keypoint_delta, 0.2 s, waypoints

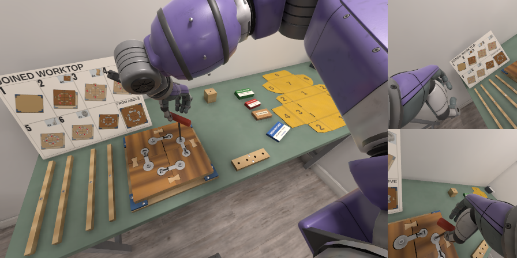R -62 323 350, 0 100 -1, 47 0 88, 33, tips 15 23 124, 20 71 126, 4 71 125, -13 72 121. L -495 96 77, 0 100 0, 38 0 -93, 12, tips 18 -28 106, 18 -66 108, 6 -43 74, -10 -40 65. Base. Head -22 49. Camera 504, 0 76 65, 100 0 0

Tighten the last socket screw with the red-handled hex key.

R499491496521500498474500502t500500500i500501500r500500500 L501499500501501497497500505t500500501i500501500m500500499r500500499 E501500
